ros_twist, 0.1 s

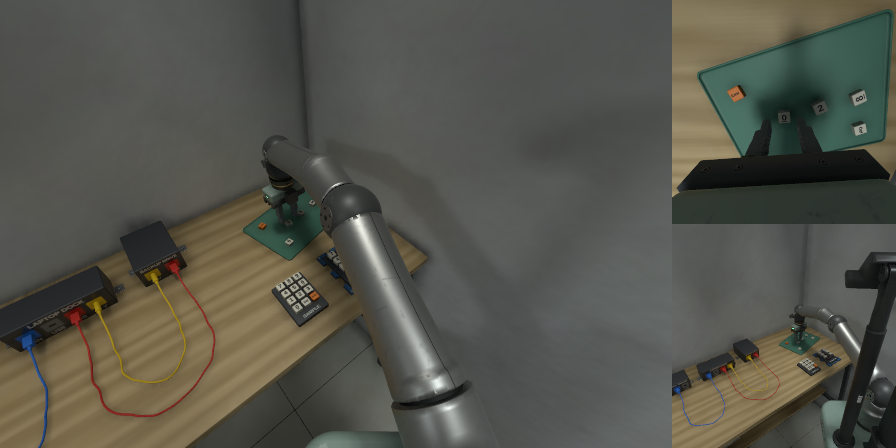R 689 301 44, 0 0 -100, 68 -73 0, 36. Base. Head 0 45. Camera 15 152 682, 71 0 -71, 1 -100 0

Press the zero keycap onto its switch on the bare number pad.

twist: {linear: {x: 0.001, y: 0.001, z: -0.019}, angular: {x: 0.00, y: 0.00, z: 0.00}}
gripper: {position: 0.036}
cmd_vel: {linear: {x: 0.000, y: 0.000}, angular: {z: 0.00}}
head: {pan: 0.00, tilt: 0.00}
